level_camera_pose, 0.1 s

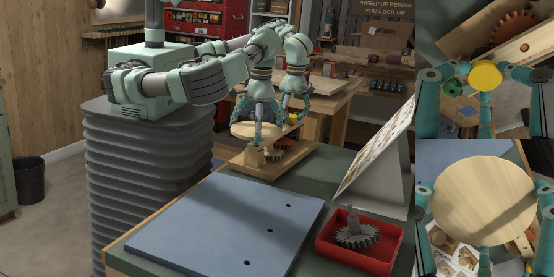R 157 397 1141, 0 100 0, 8 0 100, 142, tips 0 -81 146, 69 39 147, -67 38 147. L 306 432 1390, 0 100 0, -58 0 -82, 44, tips 0 29 145, 25 -16 145, -28 -15 146. Base. Camera 565, 1 35 94, 100 -4 0
R539599535500600500508500600142t500500500i500500500m500500500 L576608598500600500442500418044t500500500i500500500m500500500 B500500500

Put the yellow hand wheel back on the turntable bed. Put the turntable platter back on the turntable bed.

R539599535500600500508500600127t501532505i456473503m543478503 L576608598500600500443500418029t500477490i475517486m528519484
